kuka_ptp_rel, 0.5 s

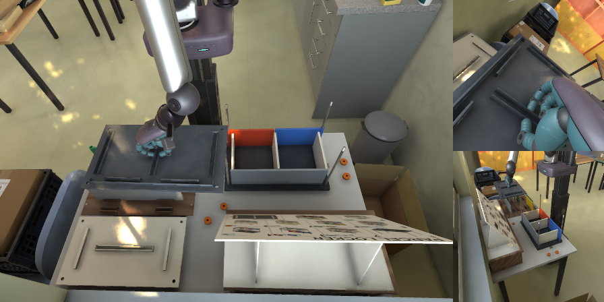R joints -5 46 7 111 120 -50 -29, 461 -41 292, 0 0 -100, 0 -100 0, 6, tips 18 32 107, 18 60 109, 6 45 63, -10 43 56, -22 42 50. Torso joints 927. Base. Camera 885 210 917, -57 -7 -82, -3 100 -6

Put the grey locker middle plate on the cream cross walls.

PTP_REL {A1 -10.73, A2 0.40, A3 5.51, A4 0.07, A5 6.86, A6 -6.56, A7 8.47}
GRIP(0.0)
SET_torso({t1 1.6})
